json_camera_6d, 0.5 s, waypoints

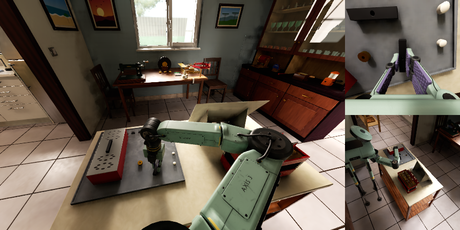R -80 256 580, 0 82 58, 98 11 -15, 15. Base. Camera 571, 0 -82 -58
{"arm": {"position": [-0.080, 0.256, 0.580], "rotation": [0.182, -0.566, 0.804, 0.983, 0.108, -0.147], "gripper": 0.015}, "base": [0.000, 0.000, 0.000]}

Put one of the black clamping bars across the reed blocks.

{"arm": {"position": [-0.026, 0.204, 0.547], "rotation": [0.166, -0.570, 0.805, 0.986, 0.099, -0.134], "gripper": 0.008}, "base": [0.000, 0.000, 0.000]}
